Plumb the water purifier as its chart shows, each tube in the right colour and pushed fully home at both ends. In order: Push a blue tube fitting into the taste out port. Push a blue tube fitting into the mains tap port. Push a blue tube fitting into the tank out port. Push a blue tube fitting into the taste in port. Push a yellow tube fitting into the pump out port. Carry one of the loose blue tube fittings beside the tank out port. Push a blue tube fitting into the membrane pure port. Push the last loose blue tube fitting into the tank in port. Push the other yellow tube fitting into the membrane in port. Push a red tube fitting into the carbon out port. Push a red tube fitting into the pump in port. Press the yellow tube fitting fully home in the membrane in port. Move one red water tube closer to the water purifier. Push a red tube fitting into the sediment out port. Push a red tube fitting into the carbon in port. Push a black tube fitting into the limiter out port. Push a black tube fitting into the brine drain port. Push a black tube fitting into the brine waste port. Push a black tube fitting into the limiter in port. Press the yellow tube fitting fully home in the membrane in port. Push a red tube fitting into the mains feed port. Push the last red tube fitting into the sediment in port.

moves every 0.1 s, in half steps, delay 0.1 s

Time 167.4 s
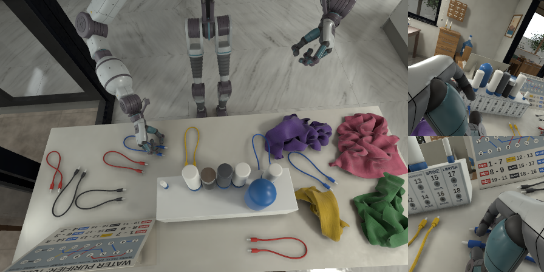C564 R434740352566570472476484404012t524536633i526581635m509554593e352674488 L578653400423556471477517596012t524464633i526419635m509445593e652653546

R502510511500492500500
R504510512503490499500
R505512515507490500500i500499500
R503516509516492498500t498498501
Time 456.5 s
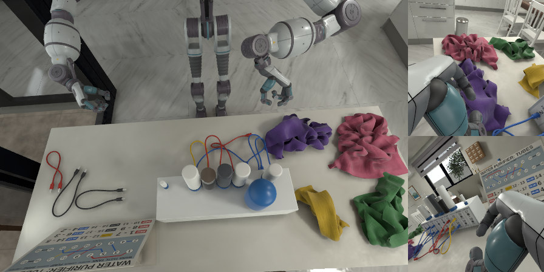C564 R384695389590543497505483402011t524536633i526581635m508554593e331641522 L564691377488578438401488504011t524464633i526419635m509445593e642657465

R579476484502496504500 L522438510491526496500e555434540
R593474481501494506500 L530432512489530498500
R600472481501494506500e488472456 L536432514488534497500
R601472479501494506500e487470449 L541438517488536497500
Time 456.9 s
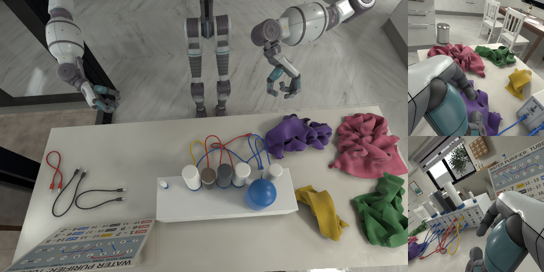C564 R399691387589546501509485402011t524536633i526581635m508554593e329636516 L568680378480575437403491521011t524464633i526419635m509445593e651647472

R598474480501496506500e490470441 L546448520488536497500
R587478482501496506500e493476448 L546462520488532500500
R574484485501496506500e499494457 L545474519490526501500
R568488487 L543484518490524501500
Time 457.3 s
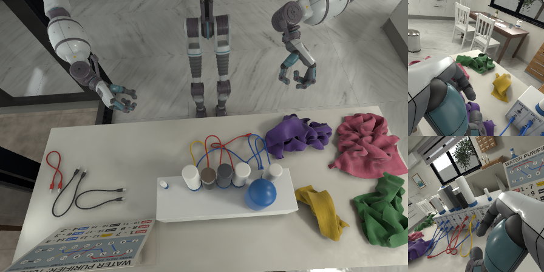C564 R419686383587549505513486402011t524536633i526581635m508554593e327630505 L577669382466570437410497544011t524464633i526419635m509445593e664624493

R565490484501498503500 L544490516492524502500
R564490486501496503500 L546492518492522502500
R561494487501496503500 L547496519492522502500
R554494490501498503500 L542498515493518503500
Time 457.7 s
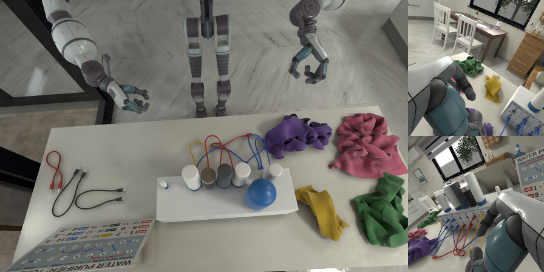C564 R433684380585551508516488402011t524536633i526581635m508554593e327631495 L585666386456566439419500559011t524464633i526419635m509445593e668604510

R541496491501498503500 L533500512494514501500
R533498493 L525500509496512502500
R528500494499498502500 L523500508496510502500
R528498494 L523500508497510501500
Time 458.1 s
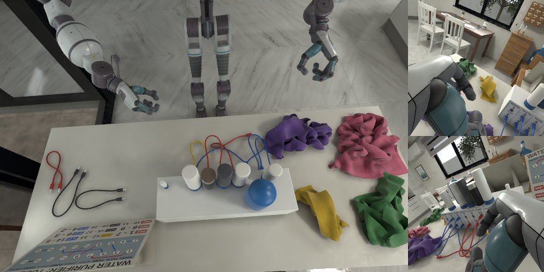C564 R444684378584553510518489402011t524536633i526581635m508554593e329633487 L593666389448563442427502568011t524464633i526419635m509445593e668589521

R529500495501498503500 L522500510497510501500
R529498495 L523500508496510502500
R528500494 L523500508496510500500
R528500494501498503500 L521502509496510500500
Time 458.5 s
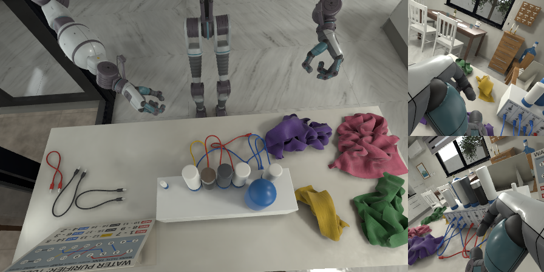C564 R450683377584554511520489403011t524536633i526581635m508554593e330628480 L597666391444561445432503573011t524464633i526419635m509445593e667584526

R528500494 L519502507497508501500
R526498493 L517502506496508502500
R527502496501498503500 L520502506496510502500
R527500496 L521504509497510501500
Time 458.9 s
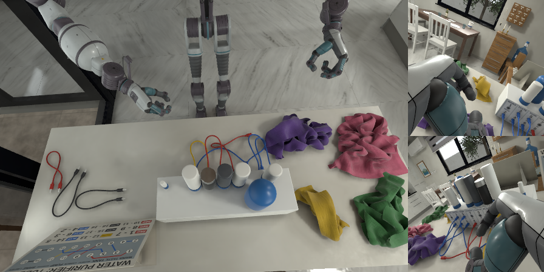C564 R455684376583554512521489403011t524536633i526581635m508554593e330625474 L601666393440560447436505577011t524464633i526419635m509445593e666582529

R528498494 L521502509497508501500
R528500494501498503500 L521502509496508502500
R527500496 L519504507496510502500
R525498495 L518506505497510501500
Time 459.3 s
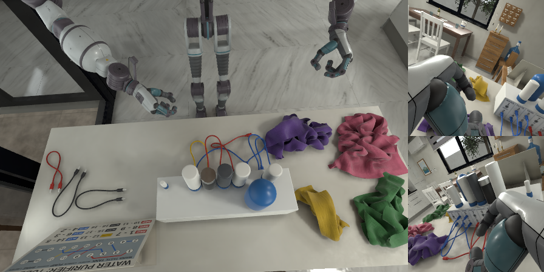C564 R461683375582556513522490403011t524536633i526581635m508554593e333619464 L605667395436558450442506581011t524464633i526419635m509445593e665585536

R527502496502498501500 L516508505497508501500
R525500495 L513508506497508501500
R525500495501498503500 L513508506498508503500
R527500496 L513508506498508503500
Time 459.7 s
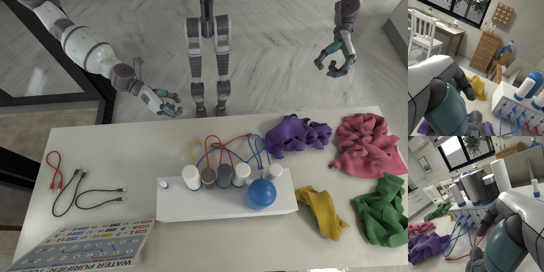C564 R466684374582556514523491403011t524536633i526581635m508554593e334617459 L608668396433557453447508585011t524464633i526419635m509445593e665591540

R525498495 L517506506497508501500
R525502497499498502500 L516508505497510501500
R525498495499498502500 L514510504497510501500
R528500494501498503500 L514514504496510502500
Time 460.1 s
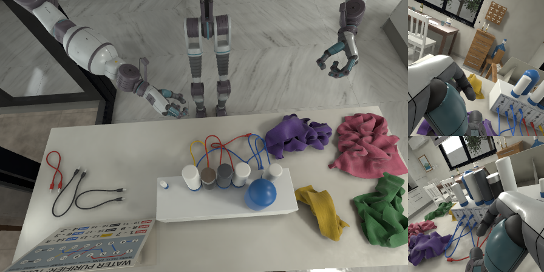C564 R472684373581557515524491403011t524536633i526581635m508554593e338613451 L611670397428555457454508588011t524464633i526419635m509445593e664603547

R531500492 L516516505496510502500
R533502493501498503500 L514518504496510502500
R534502496 L513518506496512502500e493542507
R533498493501498503500 L514518504496512502500e495534504
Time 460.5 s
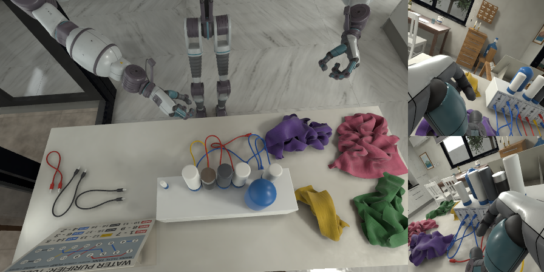C564 R479684371580558516526492404011t524536633i526581635m508554593e342609443 L614674399425553461461510591011t524464633i526419635m509445593e662614550

R533500493 L514518504496512502500
R550500489501498503500e535484449 L516534505495516504500
R569502485501496506500e550484433 L520552506494524506500e499542476
R579500484501496506500 L520556506494526506500e512508451
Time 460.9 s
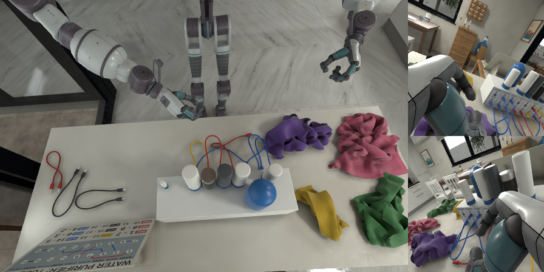C564 R486684370579559517527492404011t524536633i526581635m508554593e347607436 L616678400420551467469512594011t524464633i526419635m509445593e661621550

R572500484500496504500 L519548503494522506500e526456434
R560504488500496504500e550488449 L513542501497518505500e529434421
R555496488500498504500e546490454 L509534501497516505500e525438416
R564508489501496506500e556498446 L507536504498516503500e519448415
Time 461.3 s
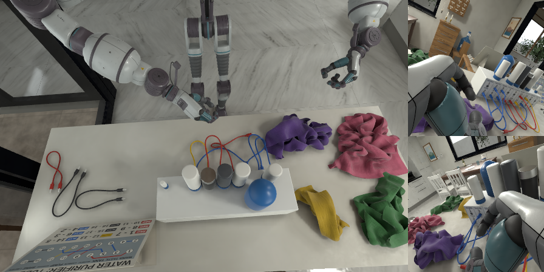C564 R503684366576562520531494405011t524536633i526581635m508554593e361603420 L620689402413546480486516598011t524464633i526419635m509445593e666613532

R586514484501494506500e574504436 L509536501496516502500e515460414
R594530480500494507500e587510435 L508528498498512503500e507474433
R587554482500494507500e588522440
R567576488500494507500
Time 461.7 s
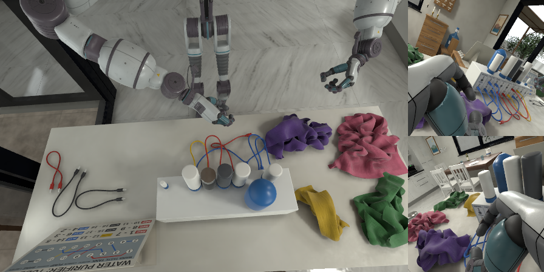C564 R518687364573564524534496406011t524536633i526581635m508554593e374604410 L621695402411543487495518598011t524464633i526419635m509445593e668608521

R547590494500494507500
R528598497498494506500
R519604496500494504500
R515602495500496504500
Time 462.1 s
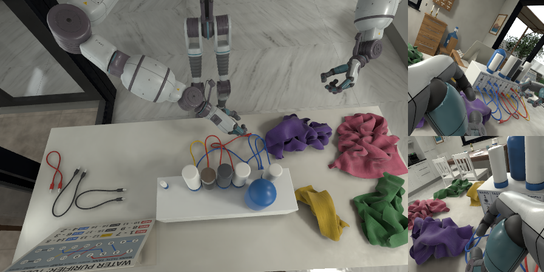C564 R529706362568568528540498408011t524536633i526581635m508554593e388614402 L621695403411543488495517598011t524464633i526419635m509445593e668608520

R515592495500496504500
R513576499500496504500 L500500500
R510558499500498504500
R504536498
